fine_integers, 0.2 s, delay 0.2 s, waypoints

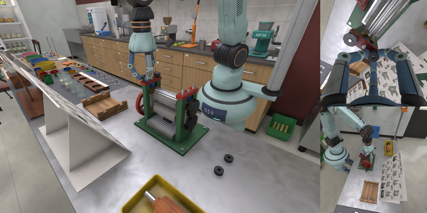R 404 -133 229, 0 0 -100, 98 18 0, 22, tips 0 -20 146, 17 9 145, -16 9 146. Base. Camera 751 278 424, -61 -59 -52, -69 72 -1
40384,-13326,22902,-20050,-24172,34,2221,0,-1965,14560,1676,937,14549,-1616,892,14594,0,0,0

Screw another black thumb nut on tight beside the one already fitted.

40362,-13262,22718,-29058,-11946,36,776,0,-869,14016,622,147,13972,-625,-102,13997,15,55,7
